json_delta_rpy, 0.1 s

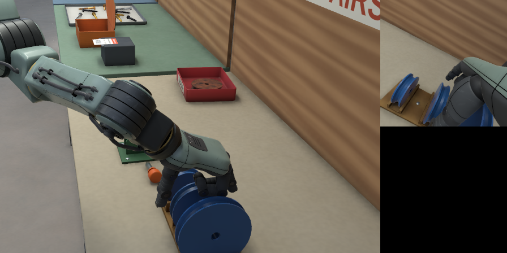R 637 -408 99, 4 23 -97, 97 21 9, 82, tips 20 -13 147, 20 124 148, 8 52 89, -14 48 79. Base. Camera 548 -1141 589, 8 90 -43, 100 -7 4

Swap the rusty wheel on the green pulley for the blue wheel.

{"arm": {"position": {"x": 0.1, "y": -0.1, "z": -8.8}, "rotation": {"roll": -0.3, "pitch": -0.1, "yaw": 0.0}, "grip": 0.72}}
